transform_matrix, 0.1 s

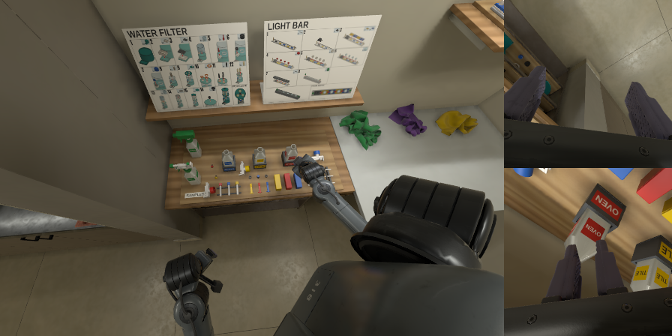R 293 -507 1022, 43 -49 -76, 11 86 -49, 21. L 310 91 1077, 0 0 -100, 0 100 0, 94. Base. Head -50 65. Camera 199 -47 1815, 28 -33 -90, -77 -64 0
right matrix: -0.898 0.110 0.425 0.293 -0.124 0.865 -0.486 -0.507 -0.421 -0.490 -0.763 1.022; gripper: 0.021
left matrix: -1.000 0.000 0.000 0.310 0.000 1.000 0.000 0.091 0.000 0.000 -1.000 1.077; gripper: 0.094
base: 0.000 0.000 0.000
head: -0.872 1.126

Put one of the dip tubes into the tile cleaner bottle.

right matrix: -0.948 -0.189 0.258 0.282 -0.286 0.860 -0.423 -0.508 -0.142 -0.474 -0.869 0.997
left matrix: -1.000 0.000 0.000 0.310 0.000 1.000 0.000 0.090 0.000 0.000 -1.000 1.077
